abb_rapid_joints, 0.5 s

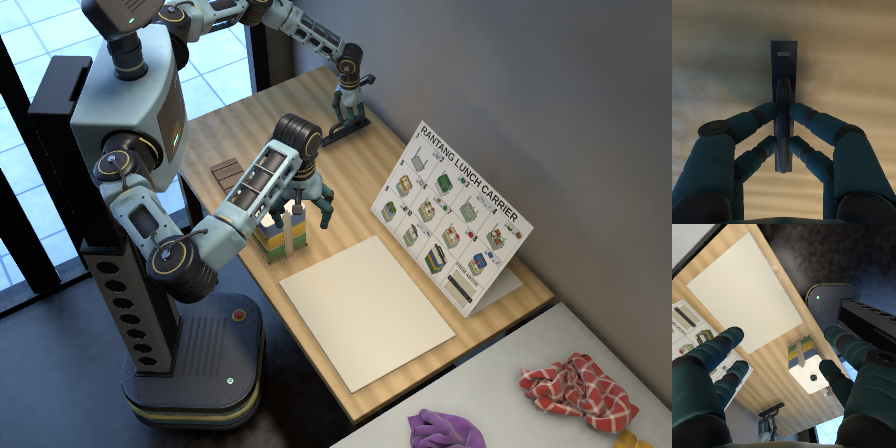R joints 99 61 -78 115 -77 106 56, 411 -232 1220, 0 0 -100, -100 -1 0, 72, tips 19 -44 131, 19 44 131, -19 44 131, -19 -44 131. L joints 72 56 -107 65 -86 57 -43, 497 432 871, 0 0 -100, 60 -80 0, 7, tips 19 11 131, 19 -12 131, -19 -12 131, -19 11 131. Torso joints 830. Base. Camera 504 -1129 2312, -2 63 -78, 100 3 0
T_ROB_R: MoveAbsJ [99.3,60.7,-77.7,115.3,-76.9,106.1,56.5], vmax, fine, tool0;
T_ROB_R: g_MoveTo 71.8;
T_ROB_R: Set_thumb [18.5,-43.9,131.2];
T_ROB_R: Set_index [18.6,44.1,131.2];
T_ROB_R: Set_middle [-18.6,43.6,131.3];
T_ROB_R: Set_ring [-18.6,-44.2,131.0];
T_ROB_L: MoveAbsJ [72.0,55.6,-106.6,65.0,-86.1,56.9,-43.4], vmax, fine, tool0;
T_ROB_L: g_MoveTo 7.3;
T_ROB_L: Set_thumb [18.5,11.1,130.5];
T_ROB_L: Set_index [18.6,-12.3,130.7];
T_ROB_L: Set_middle [-18.6,-12.2,130.7];
T_ROB_L: Set_ring [-18.6,11.3,130.8];
Set_torso [830.3];
Set_base [0.0,0.0,0.0];

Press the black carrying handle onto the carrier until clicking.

T_ROB_R: MoveAbsJ [99.3,60.7,-77.8,115.3,-76.9,106.1,56.4], vmax, fine, tool0;
T_ROB_R: g_MoveTo 72.1;
T_ROB_R: Set_thumb [18.5,-44.1,131.2];
T_ROB_R: Set_index [18.6,44.4,131.2];
T_ROB_R: Set_middle [-18.6,43.2,131.3];
T_ROB_R: Set_ring [-18.6,-44.4,131.0];
T_ROB_L: MoveAbsJ [84.0,65.6,-108.0,97.6,-96.0,67.0,-39.2], vmax, fine, tool0;
T_ROB_L: g_MoveTo 0.0;
T_ROB_L: Set_thumb [18.5,-1.5,125.0];
T_ROB_L: Set_index [18.6,7.7,121.2];
T_ROB_L: Set_middle [-18.6,7.7,121.2];
T_ROB_L: Set_ring [-18.6,-8.2,121.1];
Set_base [0.1,0.0,0.0];
